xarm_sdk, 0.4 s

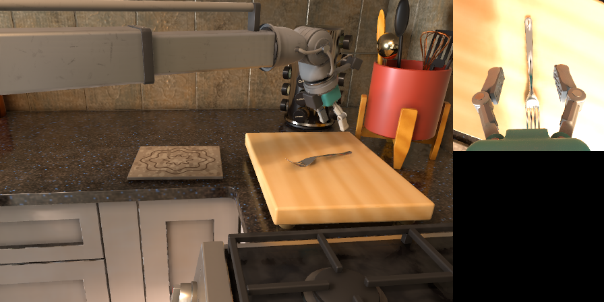R 967 376 1061, 45 20 -87, 39 -92 -1, 50. Camera 636 -370 1309, 11 92 -38, 99 -11 2
arm.set_servo_cartesian([966.7, 375.9, 1061.1, -179.3, -29.4, 22.4])
arm.set_gripper_position(603)

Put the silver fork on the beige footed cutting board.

arm.set_servo_cartesian([966.9, 376.0, 1088.2, -179.3, -28.5, 22.4])
